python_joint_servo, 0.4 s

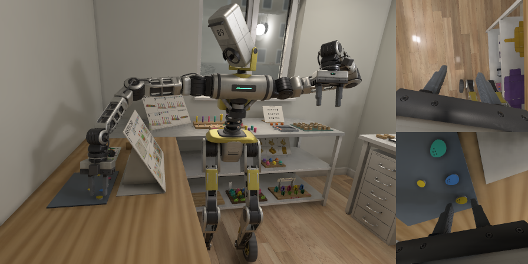R joints 85 77 -123 65 -68 45 -19, 402 -599 34, 21 0 -98, 1 100 0, 36. L joints 133 74 -97 129 -73 95 -134, 346 269 384, 34 -6 -94, -17 -99 0, 60. Torso joints 417. Base. Camera 1126 -290 495, -95 7 -29, 7 100 4
right.servo_j([1.491, 1.346, -2.142, 1.130, -1.192, 0.783, -0.340])
right.gripper.move(0.036)
left.servo_j([2.324, 1.300, -1.692, 2.251, -1.278, 1.664, -2.337])
left.gripper.move(0.060)
torso.move(0.417)
base.move(0.000, 0.000, 0.000)

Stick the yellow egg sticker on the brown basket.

right.servo_j([1.464, 1.329, -2.152, 1.125, -1.195, 0.744, -0.246])
